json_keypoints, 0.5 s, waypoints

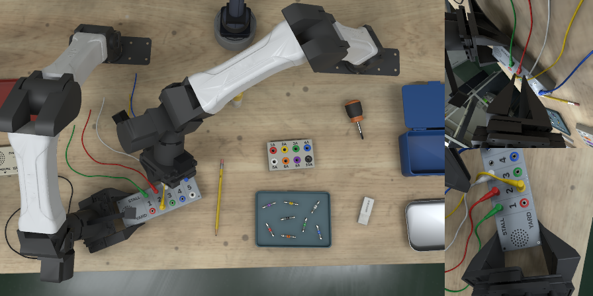R 441 -205 19, -18 48 -86, 92 38 2, 65. L 369 -160 76, 64 -9 -76, -53 67 -52, 15. Camera 453 -12 1000, -16 0 -99, -5 100 0
{"right": {"points": [462.6, -262.7, 121.5, 401.4, -221.0, 17.8, 480.1, -188.4, 19.5]}, "left": {"points": [291.6, -150.2, 166.9, 359.4, -148.8, 66.5, 377.9, -172.0, 84.6]}}

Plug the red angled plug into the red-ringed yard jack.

{"right": {"points": [462.4, -262.5, 121.7, 405.8, -219.0, 18.2, 475.4, -190.1, 19.7]}, "left": {"points": [304.0, -160.1, 144.6, 372.4, -154.8, 44.6, 392.0, -176.9, 62.9]}}
